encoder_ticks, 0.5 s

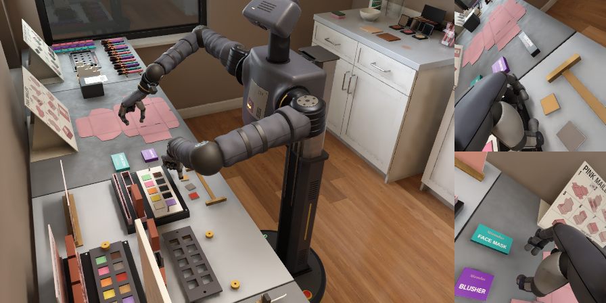R joints 105 87 -117 122 53 -55 58, 471 -399 163, 0 0 -100, 98 -18 0, 42, tips 15 18 124, 23 75 126, 6 75 126, -10 41 66, -21 39 59. L joints 82 6 -115 96 79 -29 0, 372 -142 38, 0 1 -100, 7 100 1, 21, tips 17 -22 107, 17 -72 107, 6 -44 74, -10 -40 66, -21 -39 60. Torso joints 720. Base. Camera 726 1104 1019, -34 -75 -56, -91 41 1
3240,3041,712,3433,2647,1422,2707,42,15,18,124,23,75,126,6,75,126,-10,41,66,-21,39,59,2982,2114,738,3136,2946,1720,2047,21,17,-22,107,17,-72,107,6,-44,74,-10,-40,66,-21,-39,60,720,0,0,2048

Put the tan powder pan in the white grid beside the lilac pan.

3240,3041,711,3433,2646,1422,2708,42,15,18,124,23,76,126,6,75,126,-10,41,66,-21,39,59,2914,2082,778,3048,3164,1645,1639,21,17,-23,107,17,-72,107,6,-44,73,-10,-40,65,-21,-39,60,720,0,0,2048
